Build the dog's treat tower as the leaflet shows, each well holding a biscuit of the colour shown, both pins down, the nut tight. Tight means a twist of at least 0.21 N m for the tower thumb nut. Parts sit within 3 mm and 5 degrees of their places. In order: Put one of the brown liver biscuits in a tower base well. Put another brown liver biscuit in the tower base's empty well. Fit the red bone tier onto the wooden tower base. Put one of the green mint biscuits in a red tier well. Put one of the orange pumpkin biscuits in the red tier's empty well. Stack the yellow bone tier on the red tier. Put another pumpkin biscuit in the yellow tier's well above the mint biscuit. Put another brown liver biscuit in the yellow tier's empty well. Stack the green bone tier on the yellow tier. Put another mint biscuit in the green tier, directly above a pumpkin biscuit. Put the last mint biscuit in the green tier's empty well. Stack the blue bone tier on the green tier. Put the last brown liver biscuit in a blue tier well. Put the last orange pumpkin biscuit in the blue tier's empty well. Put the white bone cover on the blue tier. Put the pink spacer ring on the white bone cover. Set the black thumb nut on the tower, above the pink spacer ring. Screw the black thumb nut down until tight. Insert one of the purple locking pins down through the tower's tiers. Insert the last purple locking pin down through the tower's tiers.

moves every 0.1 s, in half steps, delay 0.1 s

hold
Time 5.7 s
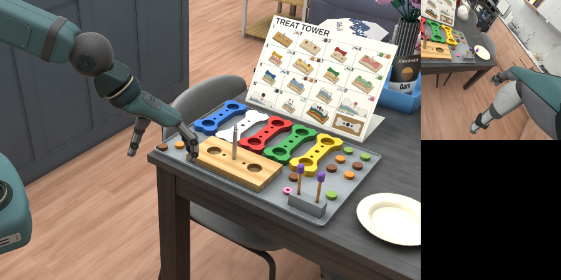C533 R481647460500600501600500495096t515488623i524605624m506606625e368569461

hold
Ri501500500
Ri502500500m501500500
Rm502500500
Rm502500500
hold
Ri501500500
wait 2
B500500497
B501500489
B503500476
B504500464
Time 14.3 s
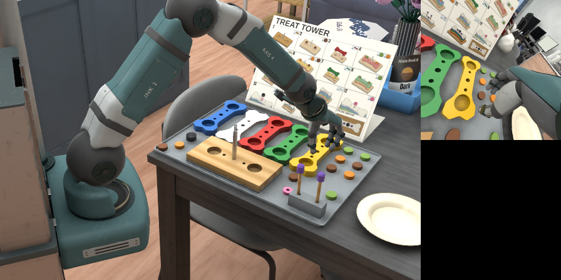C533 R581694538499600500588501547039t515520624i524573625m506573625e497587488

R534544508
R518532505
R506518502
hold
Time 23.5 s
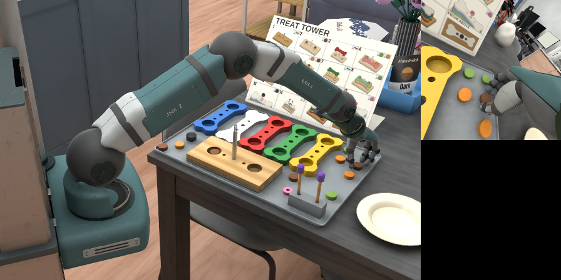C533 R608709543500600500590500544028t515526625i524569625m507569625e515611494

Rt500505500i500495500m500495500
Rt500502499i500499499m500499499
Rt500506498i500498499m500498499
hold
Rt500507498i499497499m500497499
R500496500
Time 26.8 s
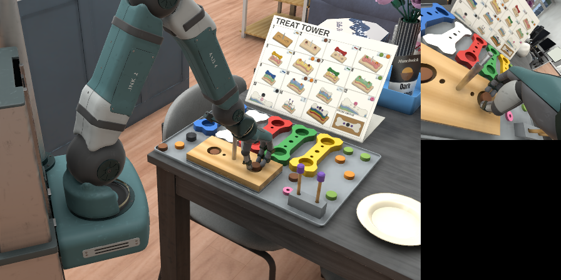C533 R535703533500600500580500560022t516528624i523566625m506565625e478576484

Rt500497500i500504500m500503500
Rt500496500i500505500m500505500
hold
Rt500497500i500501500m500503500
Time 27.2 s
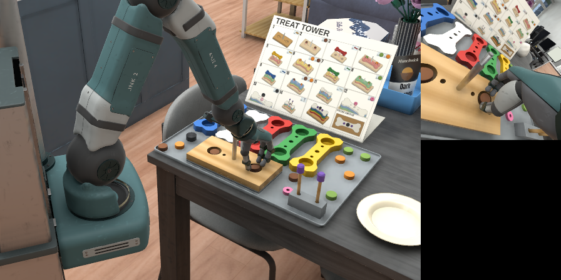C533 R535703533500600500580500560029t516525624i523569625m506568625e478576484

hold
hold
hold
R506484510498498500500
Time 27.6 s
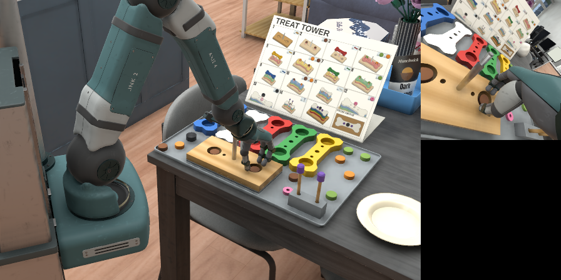C533 R535703533500600500580500560033t515523624i523570625m506571625e478576484

R511472525498496502500t500506500i500496500m500495500
R521478553496492504500
R532494582494488506500i500496500m500495500
R539502598494486506500i501500500m500499499
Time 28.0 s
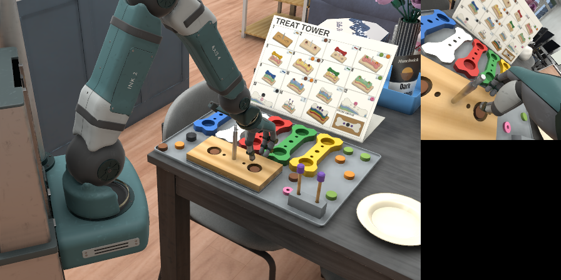C533 R539699541498600498577503564025t516528624i523567625m506567625e477576485

R539502602494486506500t500505499i500498500m500498499
R539500604494486506500t500501500i500500501
R539500606494488506500t500504499i500498500m500497500
R539500604494488506500t500498500i500499500m500501501
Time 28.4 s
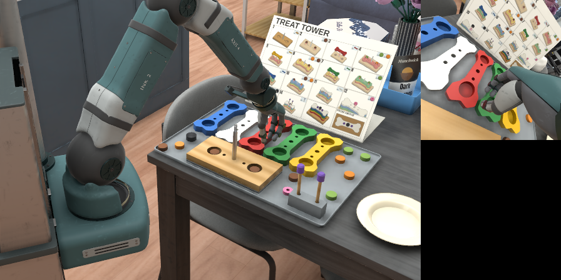C533 R547700562494599491570511571020t516531624i524566626m506565624e485584497

R539502602494488504500m501501501
R539502602494488504500
R539502602492488504500
R537502598494490504500
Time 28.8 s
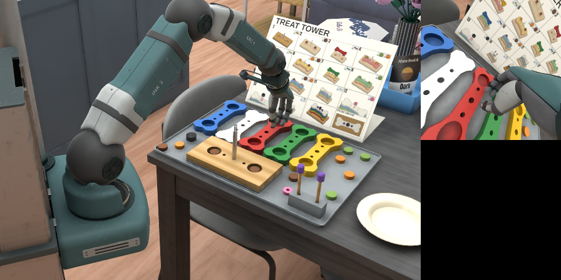C533 R556700584491598484563518576021t515529624i524565625m507565625e493597510

R534502588496492504500
R523508559498494502500
R512516533500496500500
R505512514
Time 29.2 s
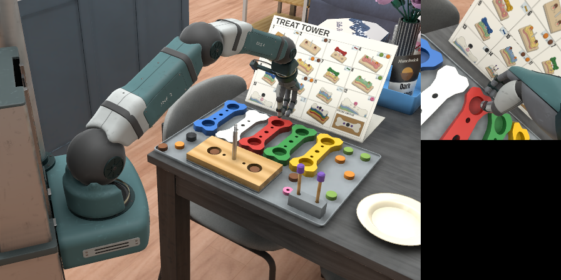C533 R562702599489597479558523578021t515529624i524565625m507565625e499616520

hold
hold
hold
R500498500500500500500
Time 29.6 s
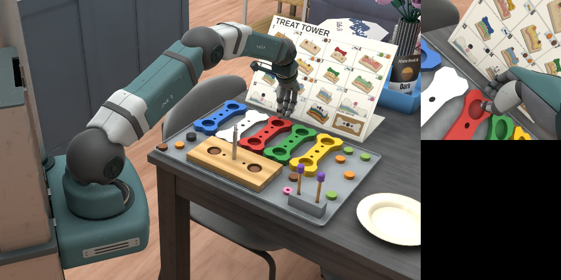C533 R562703600490597480558523578021t515529624i524565625m507565625e499618522

hold
R500500500
hold
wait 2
R500512498
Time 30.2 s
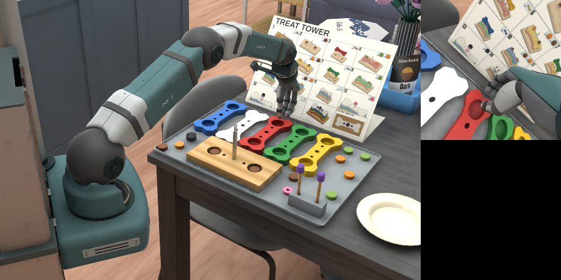C533 R562703600489597480558523578021t515529624i524565625m507565625e499618522

R498526496t500504500i500495500m500495500
R498530496
R496524496i500495500m500494500
R498512498t500503501i500497500m500499500
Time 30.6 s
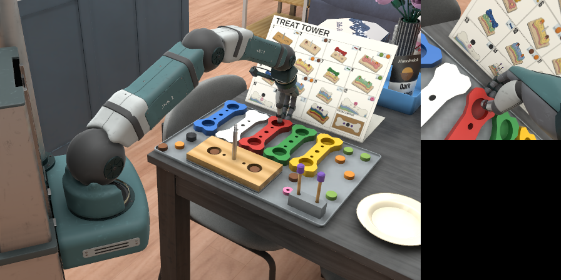C533 R562708600489597480558523578014t516532624i524561626m507561626e500620522

Rt500503501i500501500
Rt500503499i500498499m499497499
Rt501511496i499494498m499493498
Rt502518492i498489496m499490495
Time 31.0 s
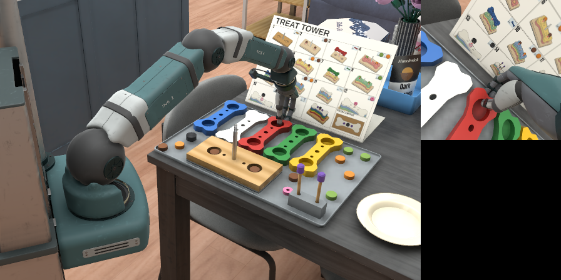C533 R562709599490597480558523578012t516533625i524560625m507560625e500620522

Rt502520492m499490495
Rt502521492i498490497m499489496
hold
Rm500490496
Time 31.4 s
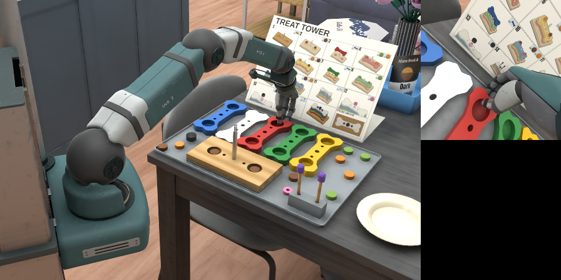C533 R562709600490597480558522578009t516534624i523558625m506557625e500620522

R500496498
R500478498
R500452500
R500422500
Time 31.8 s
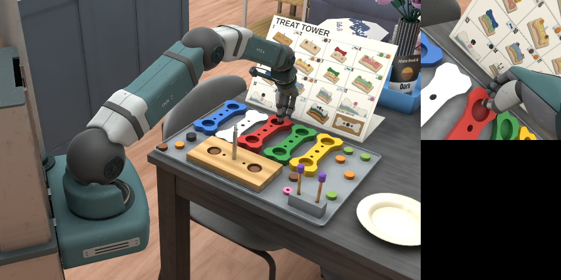C533 R562706599490597480558522578009t516534624i523557625m507557625e499619522

R500402500
R498390498
R496390492
R483402471
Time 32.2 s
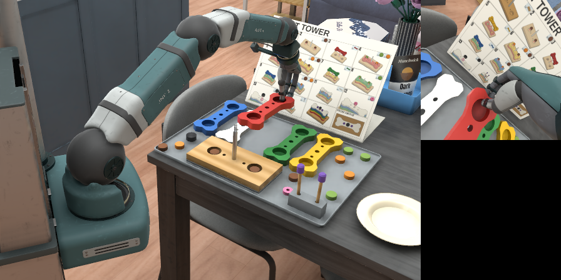C533 R561688599490597480558522578008t516534624i523557625m507557625e497611519

R469416448500502500500
R452446426502502498500
R442476411502504498500
R439494405
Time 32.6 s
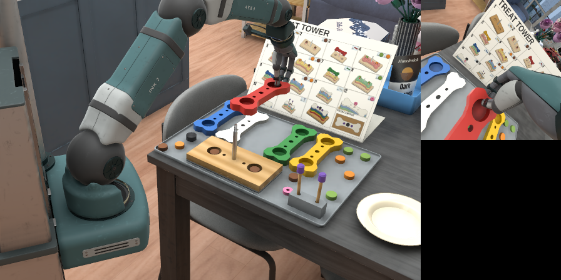C533 R554670587491598482559520578008t516534624i523557625m507557625e489594509

R441500403500504500500
R444502409500504500500
R450502417500504500500
R463504438500504500500
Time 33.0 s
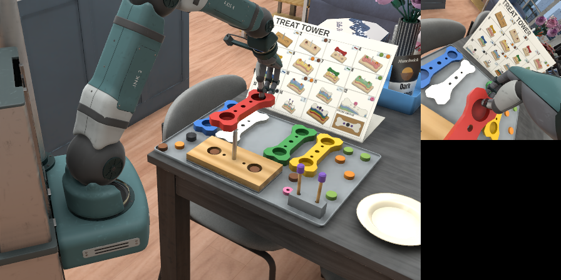C533 R543670570492598483561518577008t516534624i523557625m507557625e477579494

R476508461
R489508483t501521492
hold
hold
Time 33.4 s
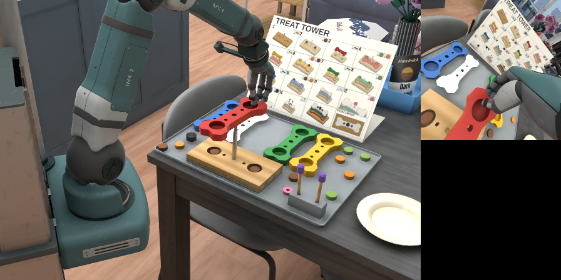C533 R537672560492598484563517576008t516534624i523557625m507557625e472574487

hold
hold
R508502498500502500500
R512504499500504500500
R510502500
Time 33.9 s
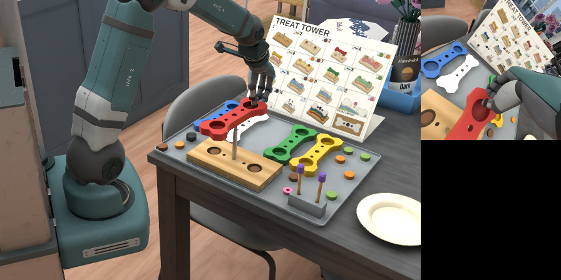C533 R537672560491598484563518576008t516534624i523557625m507557625e472574487

R504500500
R500510500
R500522500
R500530500
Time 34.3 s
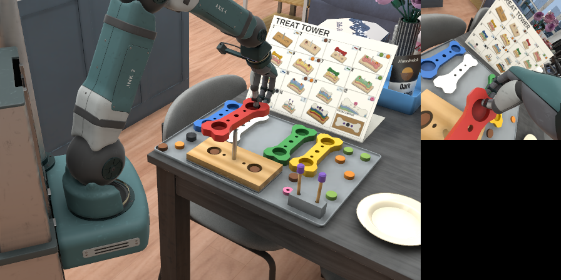C533 R538673560491598484564518575008t516534624i523557625m507557625e473575488

R500534498
R500530498
R500524500
R498514500
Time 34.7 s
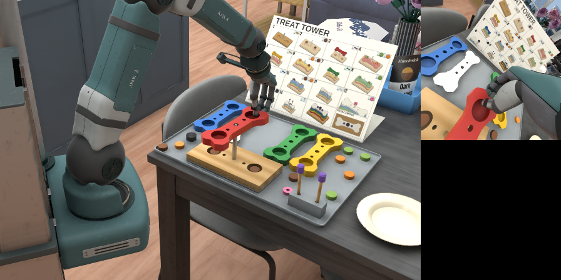C533 R538680560491598484564518575008t516534624i523557625m507557625e475576490

R498504500500500500500
R500498500
Rt500521492i499491497m499491496
hold
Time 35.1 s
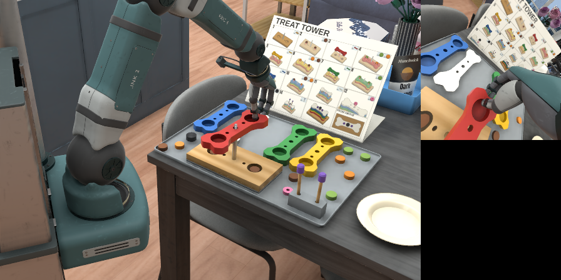C533 R538682560491598484564518575008t516534624i523557625m507557625e476577491

hold
R500518500
R500538500
R500552500
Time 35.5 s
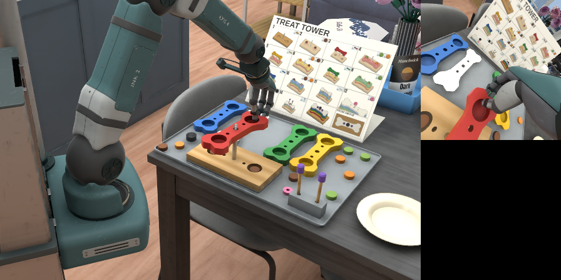C533 R538684560491598485564517575008t515534624i523557625m507557625e476577491

R500558500
R498560500
R500554500
R500542500498500502500
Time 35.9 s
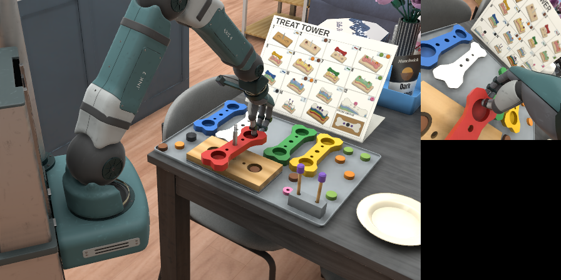C533 R538697560491598484564518575008t515534624i523557625m507557625e481581496

R500528500
R500514500498500502500
hold
hold
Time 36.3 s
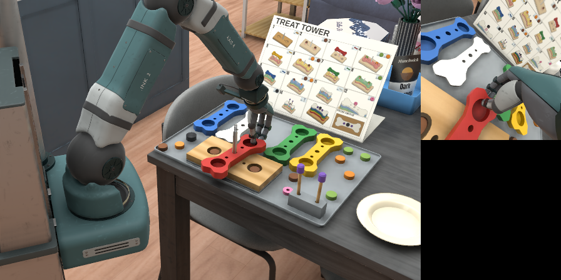C533 R538702560490598483564520575008t515534624i523557625m507557625e484584499

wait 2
Rt500511496i499496498m499496498
R500500500500500500500t500501500i500499500m500499500
Rt500498500i500502500m500502500
Rt500496500i500504500m500504500
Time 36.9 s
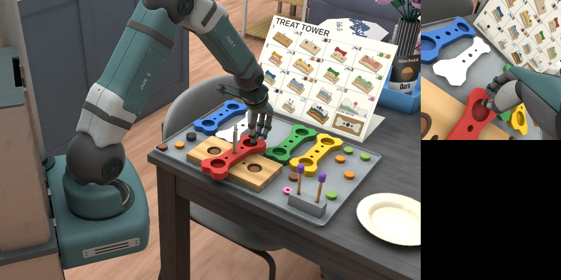C533 R538702560490598483564519575009t515534624i523558625m507557625e484584499

R500498500t500491500i500511500m500512500
Rt500491500m500511500
Rt500495500m500507500
Rt500499500i500502500
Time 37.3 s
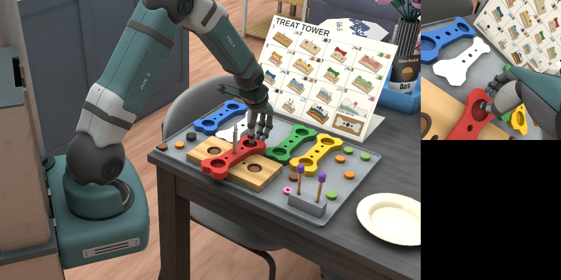C533 R538702560490598483564519575027t515525624i523567625m507567625e484584499

Rt500501500
hold
R500502500502500498500t500489500i500511500m500511500
R502502502508502492500
R504504498512502491500
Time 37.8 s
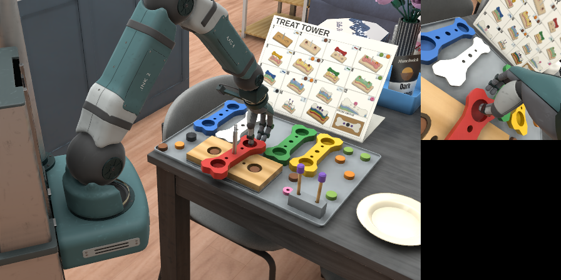C533 R538702561491598485564518575041t515519625i524575626m507575626e484584499

R510504493513504489500
R517504479510508493500t500499500
R524502461506514498500
R525500447502516500500
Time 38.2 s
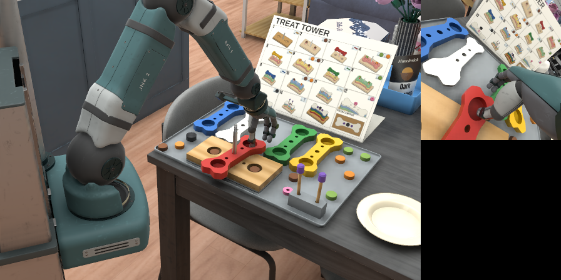C533 R541703558497600493569507572052t515513624i524580626m507580625e483583497

R517500439502514500500
R507500436502514500500
R497500438500512502500
R491500443500510502500
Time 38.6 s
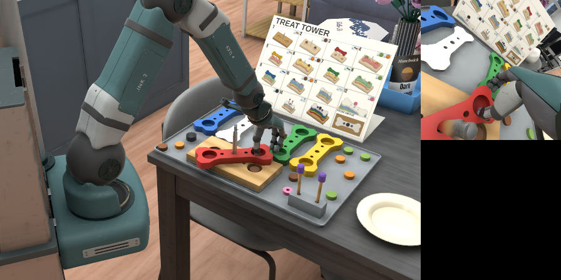C533 R544703547496600495575506565052t515514624i524580626m507580625e484581492

R488500453500508502500
R488500465500506502500
R489500473500504500500
R493500482500504500500
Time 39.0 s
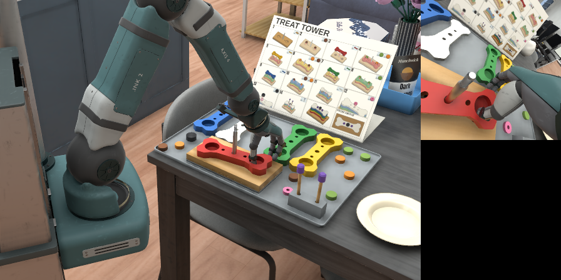C533 R541703538494600496579507560052t515514624i524580626m507580625e481578487

hold
R500500498
hold
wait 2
R504482500
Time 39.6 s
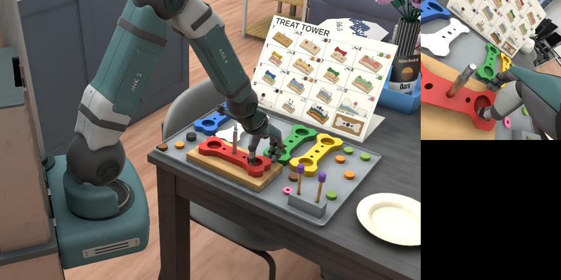C533 R541703535494600496580507559052t515513624i524580626m507580625e481577486

R512466497500502500500t500505500i500495500m500495500
R535472482500508498500
R560490465502514498500t500505500i500495500m500495500
R578502454502518498500t500502500i500499500m500499500
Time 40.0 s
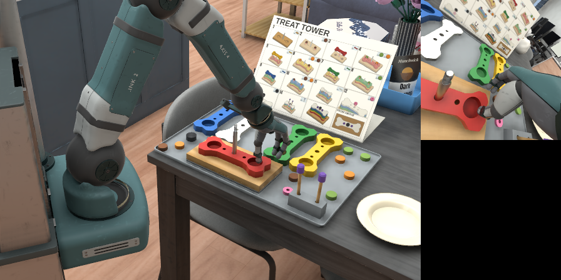C533 R546698533495600496583506556044t516517624i524576626m507576625e479576484

R583504448502520496500t500508499i500496499m499496499
R585506446502520496500t500502500i500498500m500498500
R585506446502518496500t500507499i500495499m500495499
R587506444500518494500t499498500i500501500m500501500
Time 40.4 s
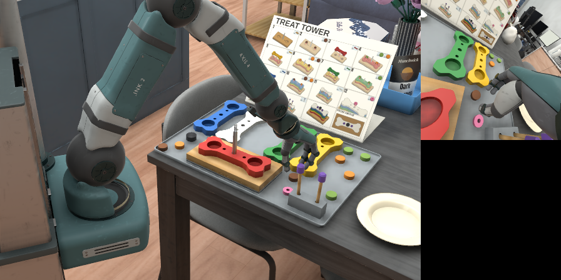C533 R563699523496600499590504543036t516522624i524573625m506573625e487579482

R585506444500516494500
R577512450500514496500
R562518457500512496500
R537524472
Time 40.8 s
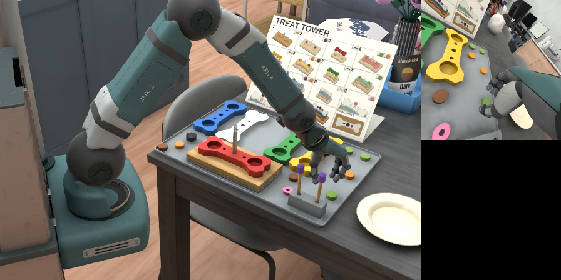C533 R580701513499600500594501533038t515521624i524573625m506573625e496584479

R517526487500504498500
R504518496
hold
hold
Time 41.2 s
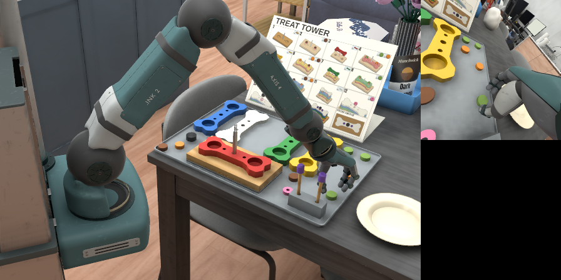C533 R584705510499600500595501531038t515521624i524573625m506574625e501587479

hold
hold
R498510500
R498518500t500504500i500496500m500496500
R500520500
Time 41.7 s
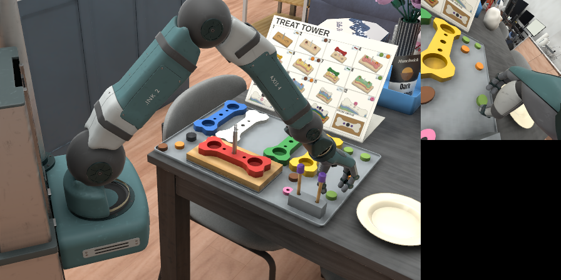C533 R583705510500600500595500531038t515521624i524573625m506574625e501588479

R500516500t500504500m500496500
R498510500t500503500i500496500m500496500
Rt500503500m500496500
R500500500t500503500i500496500m500496500
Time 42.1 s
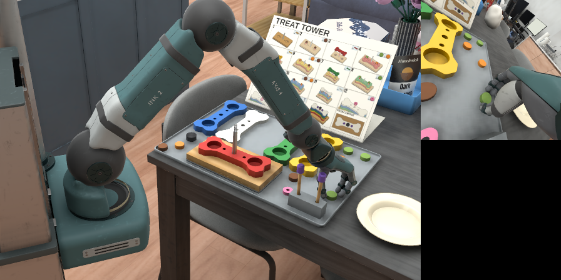C533 R583709510500600500595500531029t515525624i524569625m506569625e503589480

Rt500503500i500496500m500496500
Rt500504500i500496500m500496500
Rt500499500i500501500m500501500
Rt500504499i500500499m500499499
